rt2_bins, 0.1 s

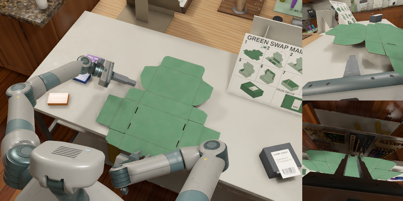R 436 62 10, 70 10 -70, -14 99 0, 36. L 738 310 25, 39 -82 -43, -90 -43 0, 0. Base. Camera -70 -306 1299, 49 31 -82, 52 -85 -1

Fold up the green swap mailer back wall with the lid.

0 128 128 128 128 128 128 183 131 112 128 120 124 121 255 128 128 128
